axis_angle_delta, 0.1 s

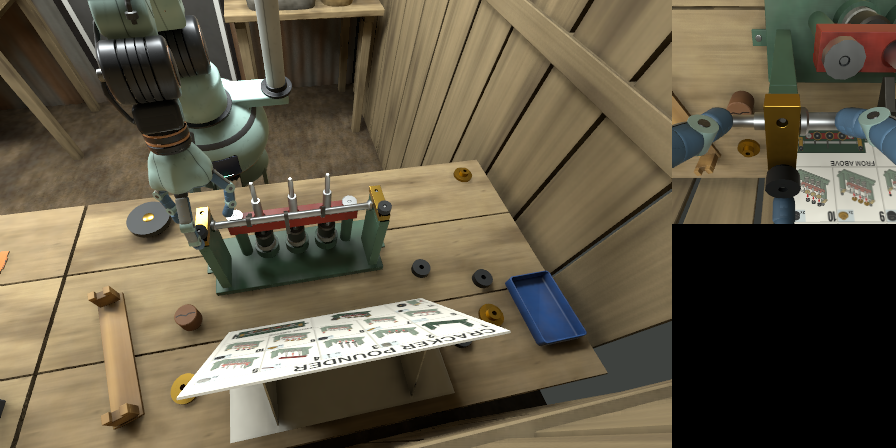R 393 39 212, 24 0 -97, 48 87 12, 81, tips 0 -48 146, 41 24 147, -42 25 146. Base. Camera 754 192 685, -55 14 -82, 19 98 4

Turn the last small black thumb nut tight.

position: -0.2 2.0 0.0; gripper: 8.0; thumb: 0.0 0.0 0.0; index: 0.1 0.1 0.0; middle: 0.1 -0.1 0.0
base: 0.0 0.0 0.0
